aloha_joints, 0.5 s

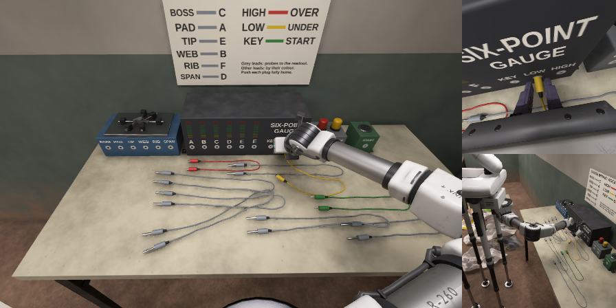R joints 54 98 -101 109 -118 46 49, 851 41 852, 62 22 -75, 35 -94 2, 23. Torso joints 577. Base. Head 20 44. Camera 248 28 1373, 68 24 -69, 34 -94 0
[0.947, 1.703, -1.763, 1.907, -2.052, 0.804, 0.851, 0.20, 0.577, 0.000, 0.000, 0.000, 0.342, 0.761]

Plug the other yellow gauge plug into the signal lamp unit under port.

[1.079, 1.756, -1.730, 1.990, -1.844, 0.701, 0.552, 0.20, 0.577, 0.000, 0.000, 0.000, 0.342, 0.761]
